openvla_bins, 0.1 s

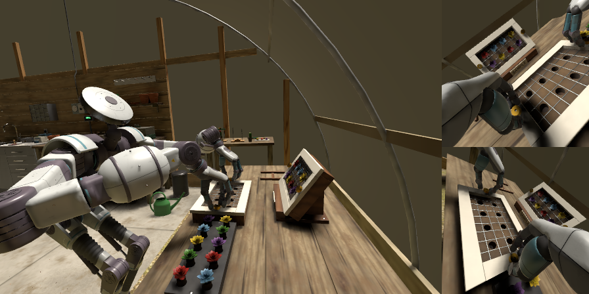R -16 220 807, 6 98 16, 86 -14 49, 27, tips 22 34 153, 34 82 155, 8 82 154. L 50 160 1118, 6 98 17, -89 -3 46, 27, tips 22 -35 153, 33 -81 154, 9 -83 154. Base. Camera 445, -6 -98 -18

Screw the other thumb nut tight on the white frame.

128 129 128 126 99 122 60 128 128 128 127 126 127 129 128 128 127 128 127 125 97 123 59 127 127 128 128 128 128 128 128 128 128 128 128
